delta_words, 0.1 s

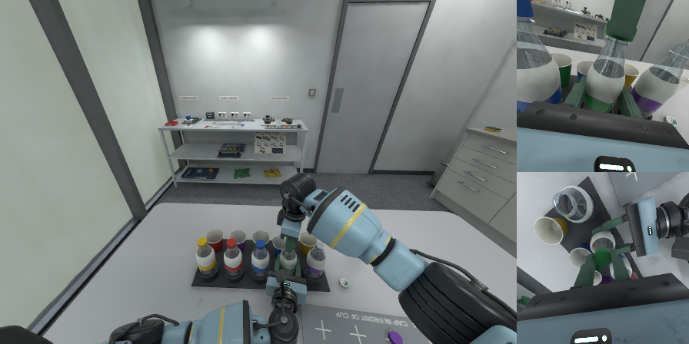R 102 463 363, 0 100 0, -37 0 -93, 29. L 101 556 365, 22 17 96, 98 1 -22, 53. Base. Camera 646, 0 49 87, 100 0 0

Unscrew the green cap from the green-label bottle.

R left 1 near 1 ccw 8 close 29 L down 1 away 2 tipleft 1 close 5 B500500500
